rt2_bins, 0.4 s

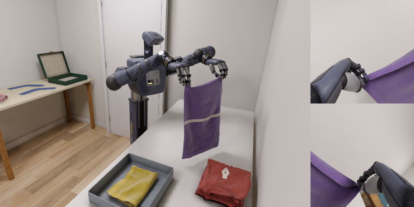R 678 -161 477, 56 0 -83, 83 0 56, 0, tips 14 40 125, 22 49 125, 8 51 127, -12 47 122, -28 49 109. L 679 89 476, 56 0 -83, -83 0 -56, 0, tips 21 -45 122, 23 -61 126, 4 -54 124, -13 -52 122, -28 -53 109. Base. Camera 1394 -840 742, -77 52 -36, 56 83 2

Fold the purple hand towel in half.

0 105 128 103 128 134 127 255 128 128 128 128 128 128 128 128 128 128 128 128 128 128 128 105 128 104 128 135 128 255 128 128 128 128 128 128 128 128 128 128 128 128 128 128 128 128 128 128
